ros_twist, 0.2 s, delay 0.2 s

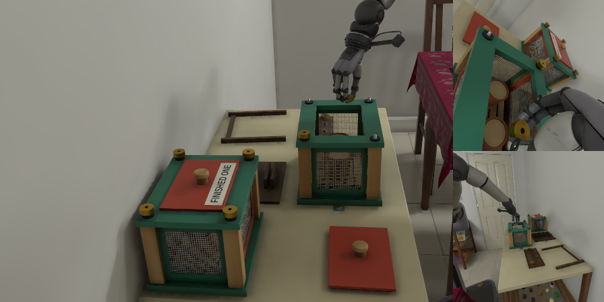R 472 -138 192, 0 0 -100, 79 62 -1, 19, tips 13 23 104, 20 55 105, 5 54 105, -8 36 47. Base. Camera 826 1042 661, -3 -90 -44, -99 8 -9

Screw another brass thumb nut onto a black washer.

twist: {linear: {x: -0.009, y: 0.239, z: 0.013}, angular: {x: 0.02, y: -0.03, z: 0.65}}
gripper: {position: 0.005}
thumb: {thumb_x: 0.000, thumb_y: 0.000, thumb_z: 0.000}
index: {index_x: 0.000, index_y: 0.000, index_z: 0.000}
middle: {middle_x: 0.000, middle_y: 0.000, middle_z: 0.000}
ring: {ring_x: 0.000, ring_y: 0.000, ring_z: 0.000}
cmd_vel: {linear: {x: 0.000, y: 0.000}, angular: {z: 0.00}}
